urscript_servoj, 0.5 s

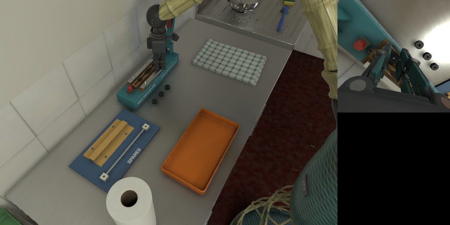R joints 145 30 2 94 -34 -53 -8, 761 -472 91, 0 -1 -100, -23 97 -1, 21. Torso joints 608. Base. Camera 520 365 832, 15 -60 -78, -97 -23 -1
servoj([2.5226, 0.5249, 0.0361, 1.6359, -0.5855, -0.9187, -0.1439])
rq_move(206)
set_torso([0.608])
set_base([0.000, 0.000, 0.0000])

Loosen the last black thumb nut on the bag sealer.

servoj([2.4903, 0.7152, 0.2471, 1.6336, -0.8528, -1.0553, -1.0825])
rq_move(224)
set_base([0.000, 0.000, -0.0002])
